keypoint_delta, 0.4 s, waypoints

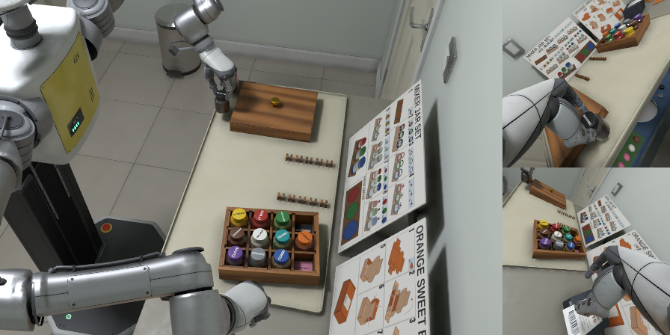R -16 904 393, -1 100 0, 70 1 72, 32, tips 13 17 134, 16 84 135, 7 47 80, -11 44 72. L -88 992 1152, 5 100 -3, -81 6 59, 18, tips 14 -25 134, 16 -71 135, 7 -47 73, -11 -44 65. Base. Camera 1099, 0 76 65, 100 0 0

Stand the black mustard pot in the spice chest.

R500500500504501503498500497t500500500i500500500m500500499r500500500 L550461405511500491487502508t501483496i502516495m500499495r500499497 B500500500
